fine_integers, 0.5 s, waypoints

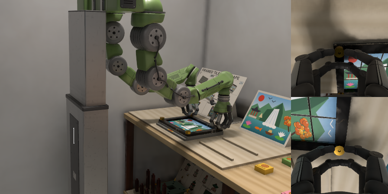R 552 -141 46, 0 0 -100, 99 10 0, 19, tips 19 -17 132, 18 18 131, -18 5 129, -18 -5 129. L 535 124 48, 1 0 -100, -6 -100 0, 19, tips 18 17 131, 18 -19 130, -18 -5 130, -18 5 130. Base. Camera -560 -1414 581, 45 86 -22, 89 -46 3
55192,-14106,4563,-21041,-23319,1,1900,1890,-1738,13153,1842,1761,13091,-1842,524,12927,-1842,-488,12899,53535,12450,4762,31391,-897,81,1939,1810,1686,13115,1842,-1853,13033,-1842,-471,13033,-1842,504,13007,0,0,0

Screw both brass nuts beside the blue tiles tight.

55626,-14481,4490,-18510,-25407,-48,475,1874,-617,12446,1942,203,12224,-1842,-825,12081,-1842,759,12104,53310,12224,4474,31247,2526,-26,501,1801,492,12366,1942,-401,12340,-1842,1080,11986,-1842,-942,12118,-12,-17,0
